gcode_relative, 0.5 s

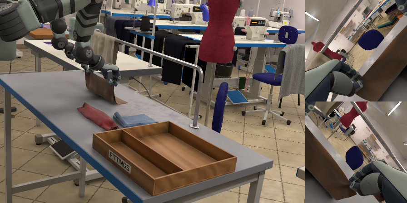R 530 -101 914, 31 0 -95, 95 1 31, 0, tips 12 36 104, 17 46 106, 3 45 104, -10 40 102. L 529 102 915, 30 -1 -95, -95 3 -30, 0, tips 13 -36 102, 17 -47 104, 4 -46 104, -11 -44 102. Base. Camera -321 -1483 1354, 59 75 -30, 80 -59 9

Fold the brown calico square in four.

T1 G91 G1 X-31.7 Y0.2 Z-32.3 A-0.1 B3.2 C0.0 S0.2
T2 G91 G1 X-31.9 Y0.7 Z-31.6 A0.2 B3.2 C-0.1 S0.0
